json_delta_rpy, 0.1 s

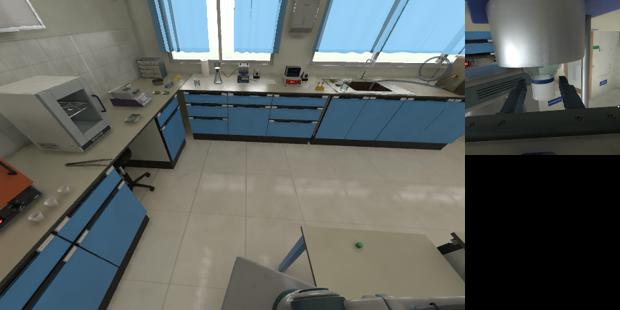R 62 -370 109, -71 68 -17, -69 -72 0, 49. Base. Camera 2 178 843, 70 25 -67, 34 -94 0

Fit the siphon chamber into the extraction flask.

{"arm": {"position": {"x": 0.1, "y": 0.1, "z": 4.4}}}
